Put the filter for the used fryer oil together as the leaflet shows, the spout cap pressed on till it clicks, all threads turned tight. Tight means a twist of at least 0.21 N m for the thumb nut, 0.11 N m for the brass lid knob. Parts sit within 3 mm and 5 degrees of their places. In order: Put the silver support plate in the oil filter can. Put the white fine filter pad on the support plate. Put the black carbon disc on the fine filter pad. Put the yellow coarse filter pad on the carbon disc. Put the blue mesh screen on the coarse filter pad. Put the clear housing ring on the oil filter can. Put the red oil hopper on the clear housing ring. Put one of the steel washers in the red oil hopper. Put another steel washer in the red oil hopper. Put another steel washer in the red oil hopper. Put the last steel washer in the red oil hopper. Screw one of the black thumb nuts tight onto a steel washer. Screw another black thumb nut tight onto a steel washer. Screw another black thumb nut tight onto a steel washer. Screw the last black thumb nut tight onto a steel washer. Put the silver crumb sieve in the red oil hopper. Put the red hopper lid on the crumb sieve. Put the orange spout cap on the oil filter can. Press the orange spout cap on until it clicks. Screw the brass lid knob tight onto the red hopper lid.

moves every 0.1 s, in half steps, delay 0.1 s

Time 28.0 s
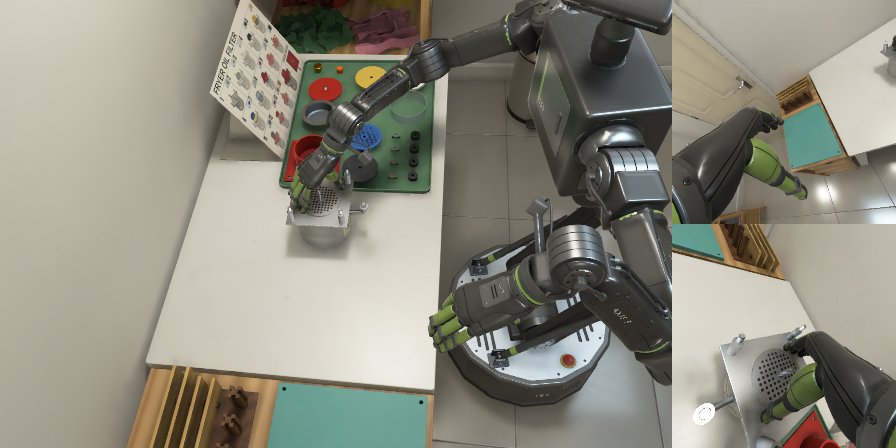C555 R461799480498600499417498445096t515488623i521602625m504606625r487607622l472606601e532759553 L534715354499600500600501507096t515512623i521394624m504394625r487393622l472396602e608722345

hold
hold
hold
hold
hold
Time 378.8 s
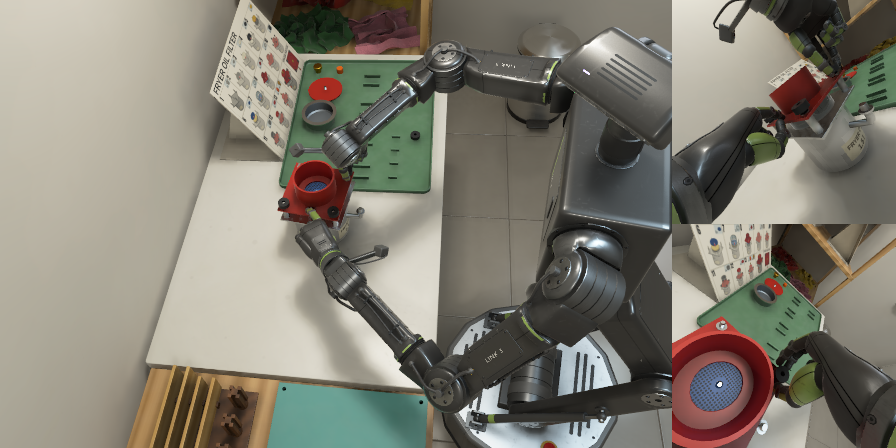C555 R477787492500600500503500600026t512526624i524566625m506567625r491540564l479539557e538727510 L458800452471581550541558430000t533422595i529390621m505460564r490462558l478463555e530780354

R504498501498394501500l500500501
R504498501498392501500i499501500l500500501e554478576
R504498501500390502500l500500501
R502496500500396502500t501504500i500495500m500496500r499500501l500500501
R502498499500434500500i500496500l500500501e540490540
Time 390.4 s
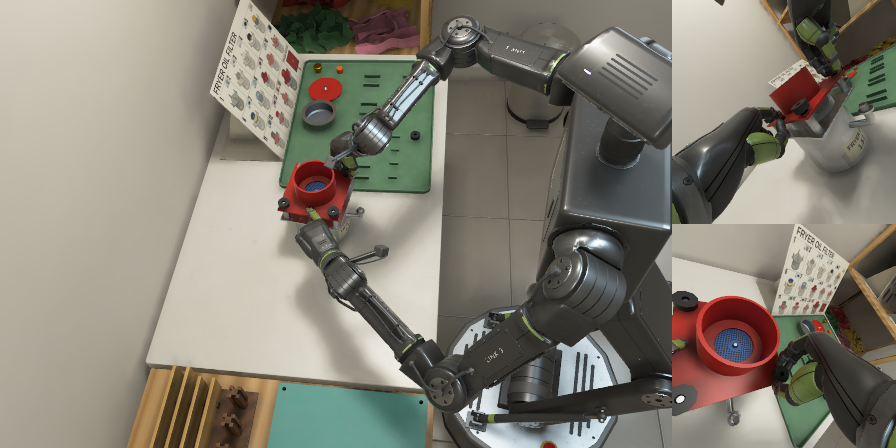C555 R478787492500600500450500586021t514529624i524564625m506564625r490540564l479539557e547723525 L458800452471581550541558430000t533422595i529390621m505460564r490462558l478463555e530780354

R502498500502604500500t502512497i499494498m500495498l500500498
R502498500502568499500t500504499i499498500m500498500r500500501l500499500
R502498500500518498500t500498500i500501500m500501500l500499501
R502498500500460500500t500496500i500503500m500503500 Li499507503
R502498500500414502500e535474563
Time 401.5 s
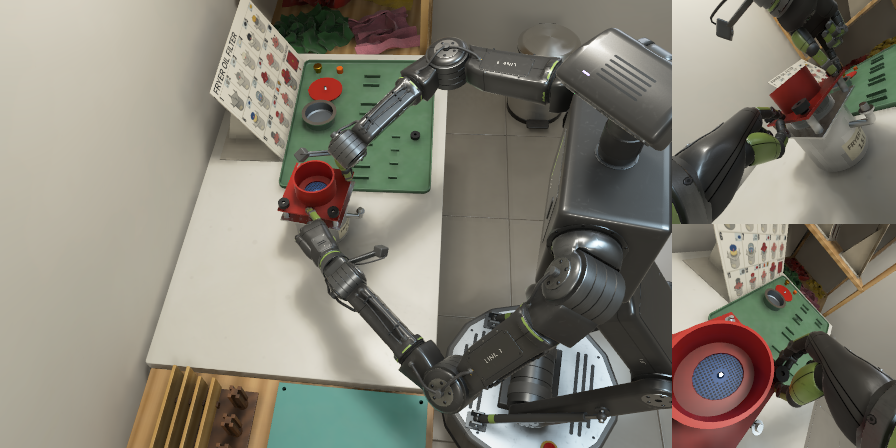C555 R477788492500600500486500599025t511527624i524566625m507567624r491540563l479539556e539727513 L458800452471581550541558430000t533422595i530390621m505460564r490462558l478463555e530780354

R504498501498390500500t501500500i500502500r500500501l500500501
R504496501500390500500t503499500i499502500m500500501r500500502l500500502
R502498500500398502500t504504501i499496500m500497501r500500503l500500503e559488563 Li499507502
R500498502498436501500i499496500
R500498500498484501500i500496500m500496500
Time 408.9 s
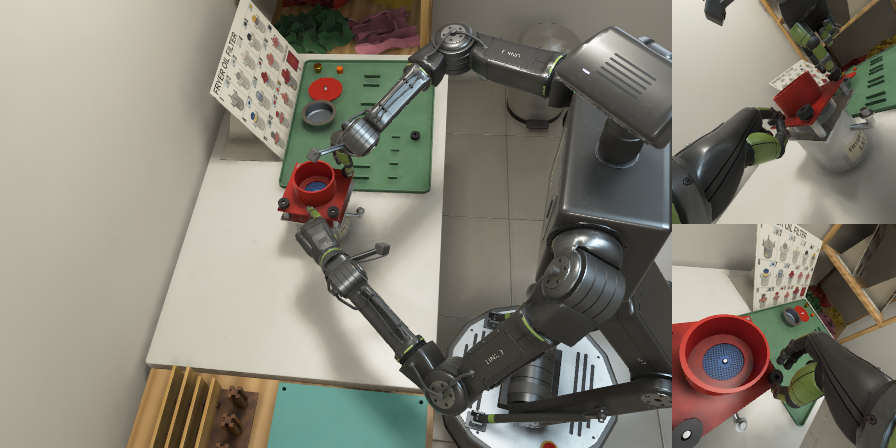C555 R477783492500600501464500593029t514524624i524569625m506569625r490540564l479539558e543723520 L459797451471582549542557429000t533422595i529391622m505460564r490462558l478463555e531779352

R535480498500490502500 L528456486
R560496498498488500500r500500501e528494537 L547452484
R581518498498484500500e535498543 L559458485
R593536497500480500500 L562472488
R594548495500478498500 L551482491
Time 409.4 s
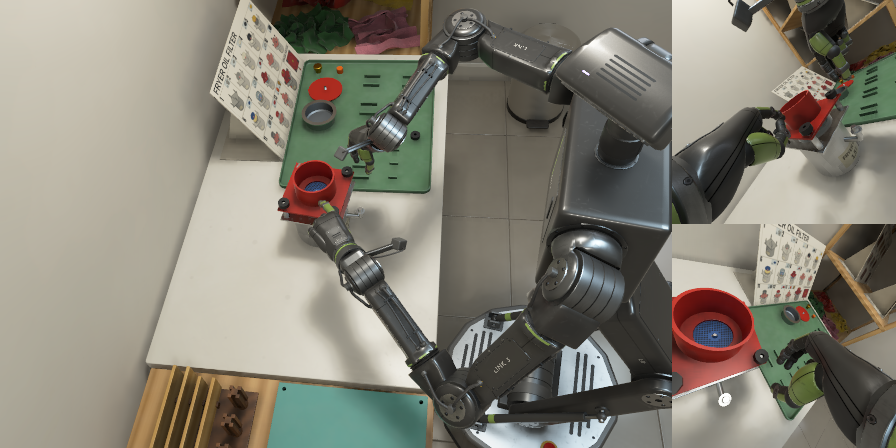C555 R491783492499600500453500588029t515524624i524569625m506569625r490540566l478539560e549721528 L470786447471582549542557429000t533422595i529390621m505460564r490462558l478463555e535781347

R581554496500478498500 L536488496
R562556498500482500500 L517494498
R542552497498486500500
R525542498499490498500 L502498500
R511528496500492500500
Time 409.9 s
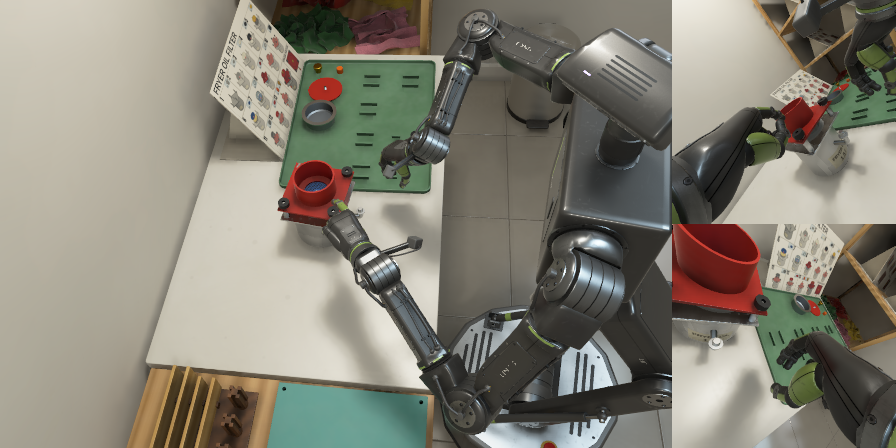C555 R508797491500600500439500579029t515524624i524569625m506569625r490540566l478539560e559728536 L476784446471582549542557429000t533422595i529390621m505460564r490462558l478463555e539783345

R504514499
Re499498498 L502498499
hold
hold
hold
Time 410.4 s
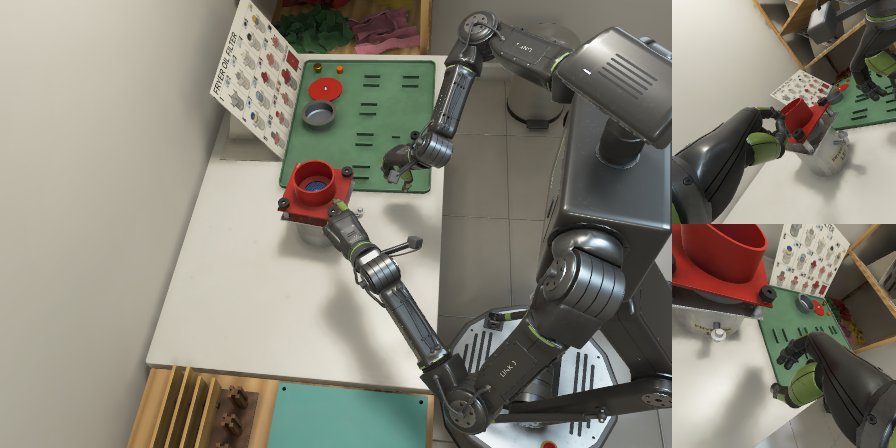C555 R509800491500600500437500577029t515524624i524569625m506569625r490540566l478539560e560730536 L476784446471582549541557429000t533422595i529390621m505460564r490462558l478463555e539783345

hold
B500498502
B498492509
B497482519
B495473529
B494464538
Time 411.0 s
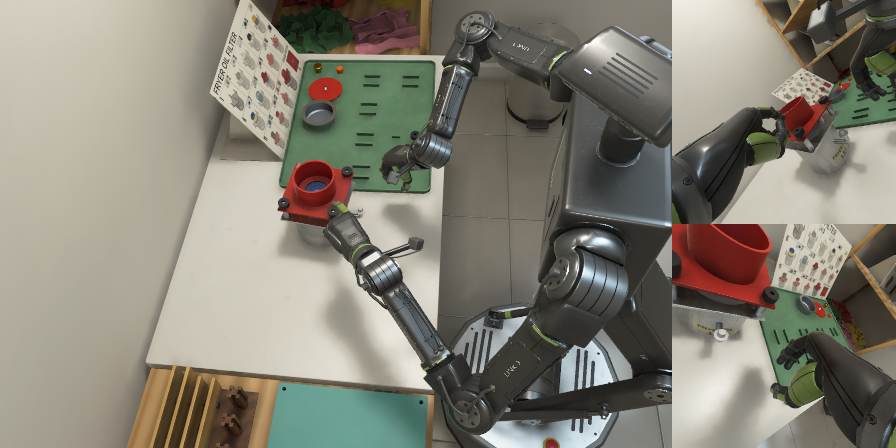C555 R508800491500600500435500576029t515524624i524569625m506569625r490540566l478539560e558730538 L477785445470582549544557431000t533422595i529390621m505460564r490462558l478463555e543783347

B493456546
B493450553
B493445559
B493440564
B492438566
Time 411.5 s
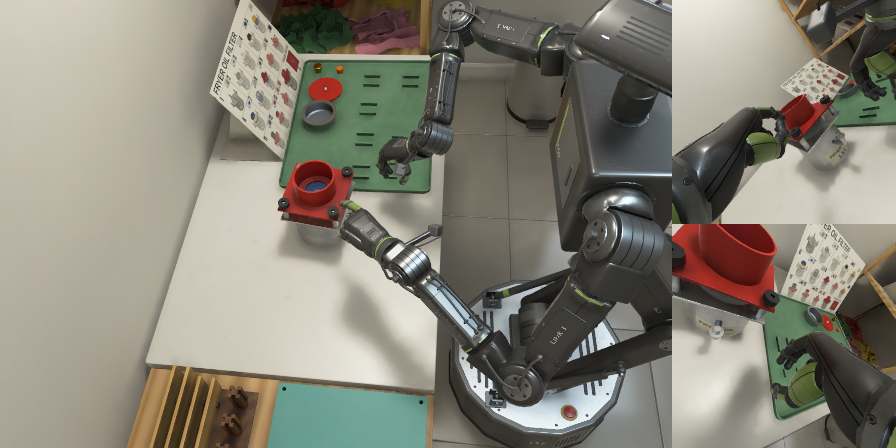C555 R506800496500600500422500562029t515524624i524569625m506569625r490540566l478539560e546730551 L484784445461582542555557440000t533422595i529390621m505460564r490462558l478463555e566783360

B492437567
B492437568
B492438567
B492441563
B493444558
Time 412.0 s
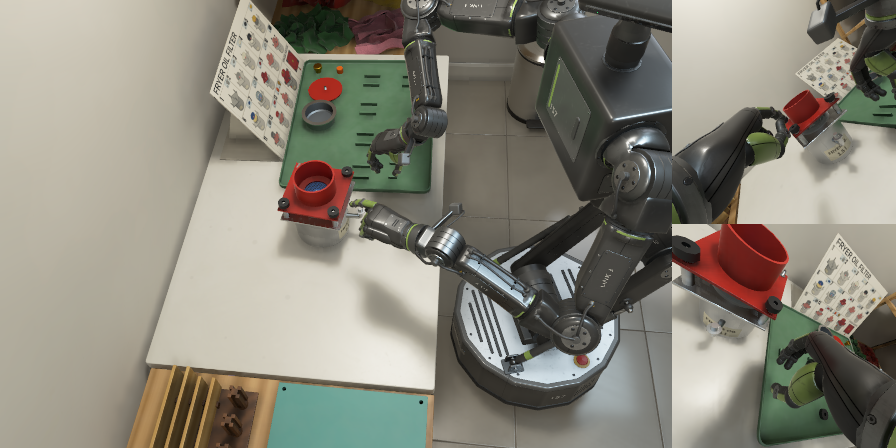C555 R501800502500600500409500541029t515524624i524569625m506569625r490540566l478539560e526730565 L492784447452582531569557455000t533422595i529390621m505460564r490462558l478463555e594783385

B493451552
B494458546
B495466537
B496474528
B497483518
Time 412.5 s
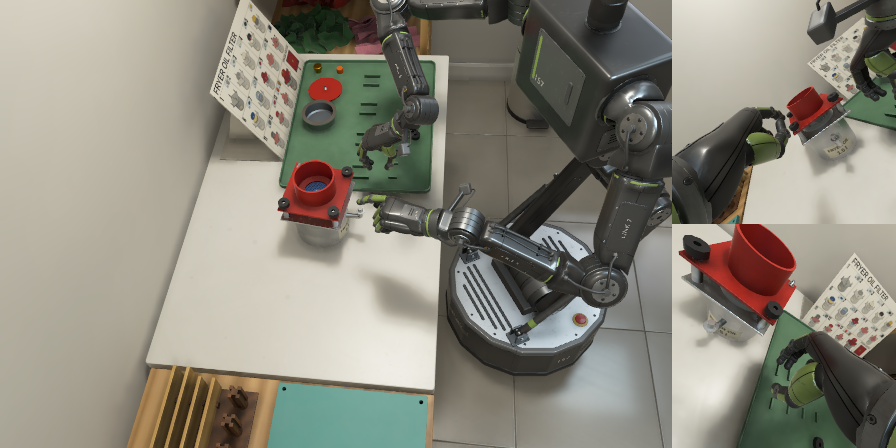C555 R497800505500600500403500523029t515524624i524569625m506569625r490540566l478539560e509730572 L498784450447582521576557469000t533422595i529390621m505460564r490462558l478463555e610783408

B498492508
hold
hold
hold
hold
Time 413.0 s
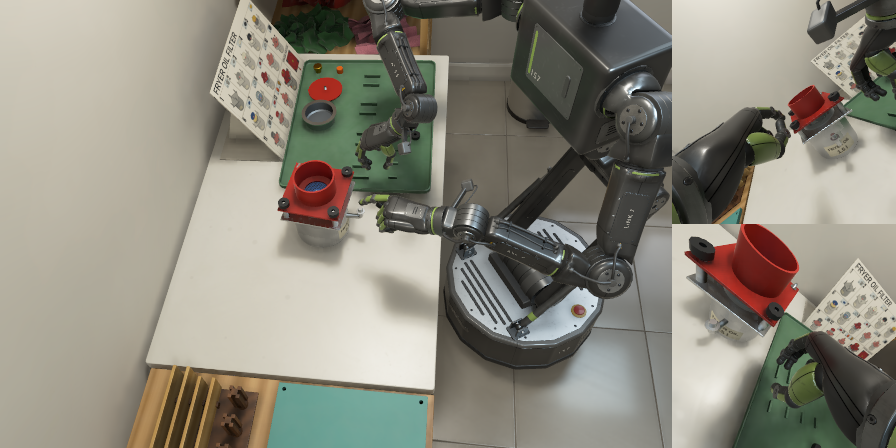C555 R496800505500600500402500520029t515524624i524569625m506569625r490540566l478539560e506730573 L499785450446582520577557472000t533422595i529390621m505460564r490462558l478463555e612783412

hold
R504498509500492500500t500493500i500507500m500508500
R509498514500482500500 L502498500
R515500522500472500500m500506500
R520504529500464500500
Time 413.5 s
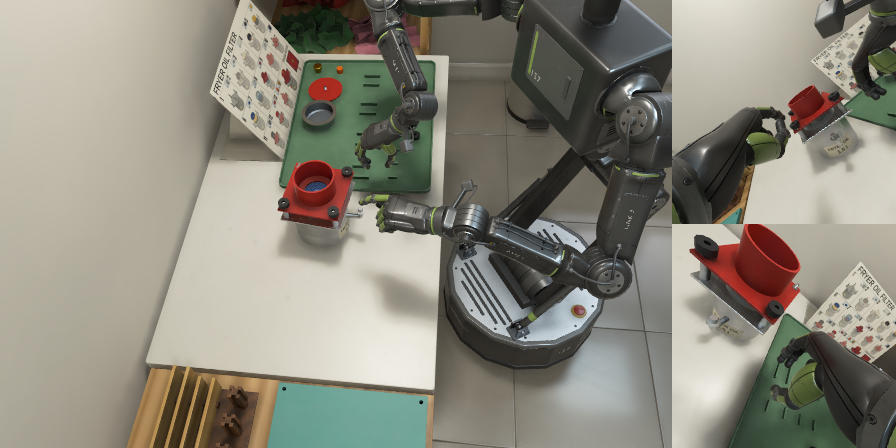C555 R497800507500600500401500513039t515520624i524574625m506574625r490540566l478539560e507729576 L499785450446582520577557472000t533422595i529390621m505460564r490462558l478463555e612783412

R522504538498456500500
R525504545498448500500e534480584
R526506547498442500500e544478592
R528506548498440500500e556484595
R528506548498440500500e561480590
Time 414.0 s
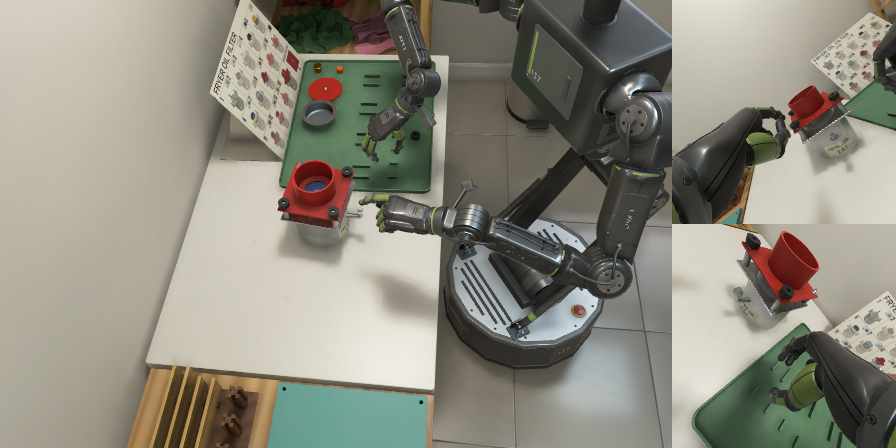C555 R502802518500600500405500469043t515518624i524576625m506576625r490540566l478539560e515725596 L499785450446582520577557472000t533422595i529390621m505460564r490462558l478463555e612783412

R530506548498440500500e570488586
R530506548500440500500e575498577
R528508549500440500500e573498566
R525506545498444501500
R522504536498450501500
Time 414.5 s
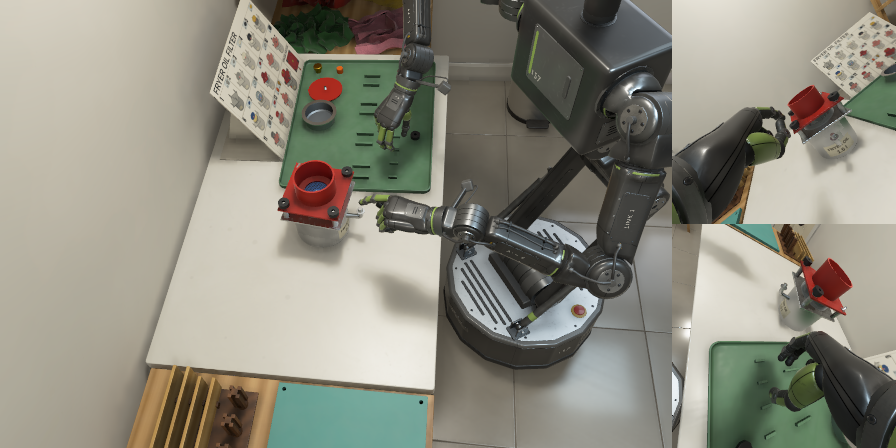C555 R510805531501600501436501423043t515518624i524576625m506576625r490540566l478539560e534723619 L499785450446582520577557472000t533422595i529390621m505460564r490462558l478463555e612783412

R521504534500454500500
R519504531500456500500
R518506531500458500500
R519508533500456500500
R522508536500452500500
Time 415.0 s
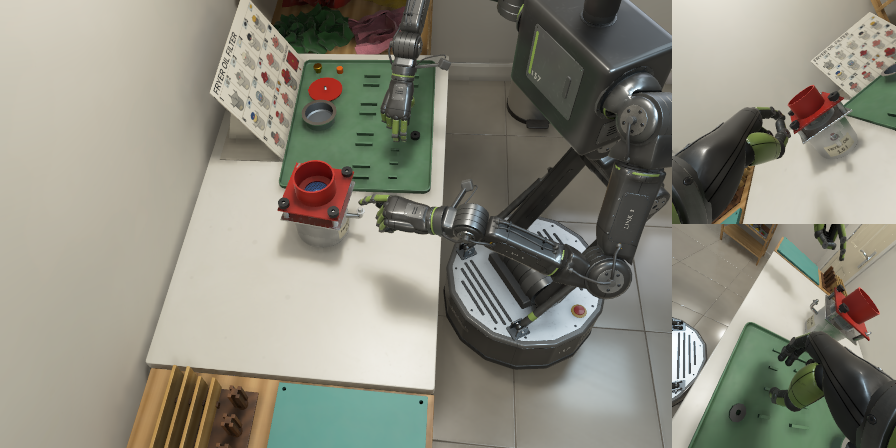C555 R515807541500600500474500403043t515518624i524576625m506576625r490540566l478539560e544722626 L499785450446582520577557472000t533422595i529390621m505460564r490462558l478463555e612783412

R522510536500450502500
R524516536500446502500
R526522539500442500500
R523526534500442500500
R518530529500446500500
